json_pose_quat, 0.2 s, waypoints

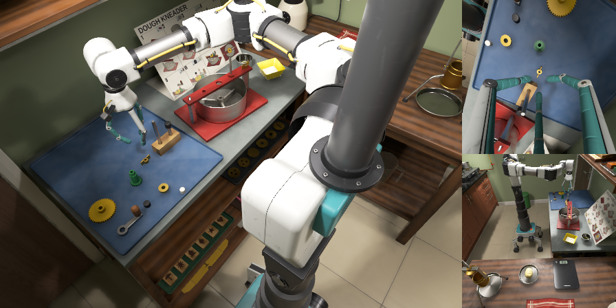R 596 -37 963, 0 0 -100, 100 -5 0, 40, tips 0 -27 200, 23 13 199, -22 13 199. Base. Camera -73 263 1677, 43 -47 -78, -77 -63 -5
{"arm": {"position": [0.596, -0.037, 0.963], "rotation": [0.001, -0.724, -0.690, 0.001], "gripper": 0.040, "thumb": [0.000, -0.027, 0.200], "index": [0.023, 0.013, 0.199], "middle": [-0.022, 0.013, 0.199]}, "base": [0.000, 0.000, 0.000]}

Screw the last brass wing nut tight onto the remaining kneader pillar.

{"arm": {"position": [0.596, -0.034, 0.908], "rotation": [0.001, -0.678, -0.735, -0.001], "thumb": [0.000, -0.026, 0.200]}}
